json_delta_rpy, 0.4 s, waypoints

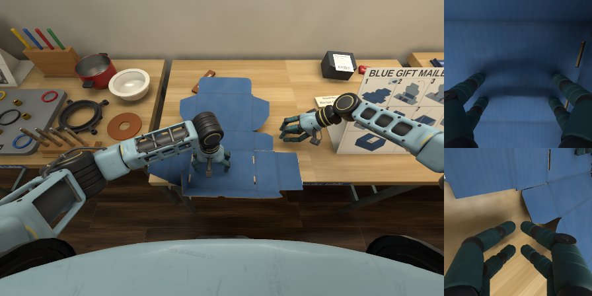R 512 -242 38, 11 62 -78, 15 77 63, 6, tips 19 -11 131, 19 11 131, -19 11 131, -19 -11 131. L 397 32 16, 0 0 -100, 4 100 0, 87, tips 18 52 131, 19 -51 131, -19 -51 131, -19 52 131. Base. Head 0 60. Camera 116 -2 632, 49 0 -87, -1 -100 0

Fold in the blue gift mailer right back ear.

{"right": {"position": {"x": 10.9, "y": 1.4, "z": -0.5}, "rotation": {"roll": -0.7, "pitch": -0.1, "yaw": -1.4}, "index": {"index_x": 0.0, "index_y": 0.2, "index_z": 0.1}, "middle": {"middle_x": 0.0, "middle_y": -0.1, "middle_z": 0.5}, "ring": {"ring_x": 0.0, "ring_y": 0.1, "ring_z": 0.5}}, "left": {"position": {"x": -0.8, "y": 1.7, "z": -12.4}, "rotation": {"roll": 0.2, "pitch": 0.2, "yaw": 0.1}, "thumb": {"thumb_x": 0.9, "thumb_y": -1.9, "thumb_z": 0.7}, "index": {"index_x": 0.0, "index_y": -2.1, "index_z": 1.0}, "middle": {"middle_x": 0.0, "middle_y": -1.5, "middle_z": 0.5}, "ring": {"ring_x": 0.0, "ring_y": -2.0, "ring_z": 0.7}}, "base": {"forward": 0.1, "left": 0.0, "turn_left": 0.0}}
